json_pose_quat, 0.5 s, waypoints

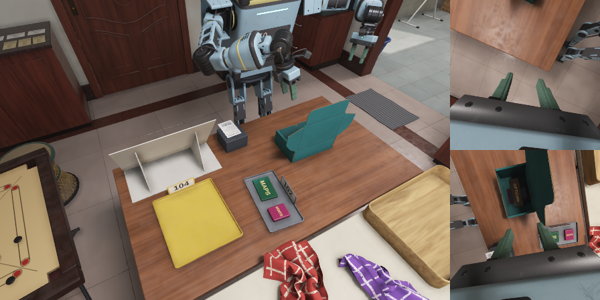R 542 -165 348, 12 26 -96, 99 0 12, 50. L 350 385 281, 17 -21 -96, -96 -24 -12, 50. Base. Camera 1210 -723 916, -63 26 -73, 40 92 -2
{"right": {"position": [0.542, -0.165, 0.348], "rotation": [0.050, -0.694, -0.705, -0.137], "gripper": 0.050}, "left": {"position": [0.350, 0.385, 0.281], "rotation": [0.028, 0.776, -0.616, 0.134], "gripper": 0.050}, "base": [0.000, 0.000, 0.000]}

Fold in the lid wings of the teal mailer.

{"right": {"position": [0.545, -0.172, 0.304], "rotation": [0.050, -0.694, -0.705, -0.138]}, "left": {"position": [0.469, 0.232, 0.279], "rotation": [0.038, 0.730, -0.669, 0.135]}}
